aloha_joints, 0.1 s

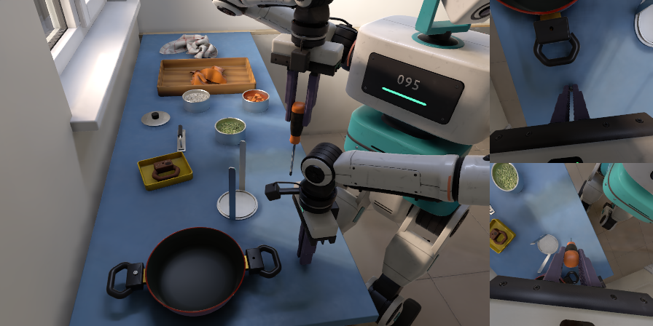R joints 120 40 -84 117 -57 101 -118, 325 -138 265, 0 0 -100, -34 94 0, 28. L joints 101 12 -111 93 -80 71 45, 436 15 25, 0 0 -100, -54 -84 0, 8. Torso joints 264. Base. Camera 856 266 660, -53 -57 -63, -74 67 2
[1.757, 0.209, -1.939, 1.616, -1.394, 1.241, 0.779, 0.06, 2.087, 0.698, -1.457, 2.043, -1.002, 1.766, -2.064, 0.22, 0.264, 0.000, 0.000, 0.000]

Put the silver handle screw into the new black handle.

[1.777, 0.206, -1.917, 1.600, -1.369, 1.269, 0.762, 0.06, 2.087, 0.698, -1.457, 2.043, -1.002, 1.766, -2.065, 0.14, 0.264, 0.000, 0.000, 0.000]
